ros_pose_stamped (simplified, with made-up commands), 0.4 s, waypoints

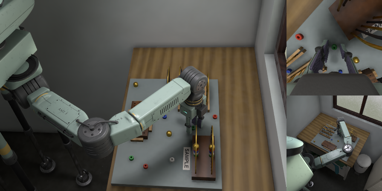R 758 204 38, 0 0 -100, -31 -95 0, 34. Base. Camera 1046 -574 1126, -36 57 -74, 90 43 -10
pose: {position: {x: 0.7577, y: 0.2036, z: 0.0377}, orientation: {x: -0.988, y: 0.156, z: 0.001, w: 0.001}}
gripper: {position: 0.0340}
base: {forward: 0.0000, left: 0.0000, turn_left: 0.000}

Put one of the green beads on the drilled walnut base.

pose: {position: {x: 0.7578, y: 0.2034, z: 0.0375}, orientation: {x: -0.988, y: 0.156, z: 0.001, w: 0.001}}
gripper: {position: 0.0100}
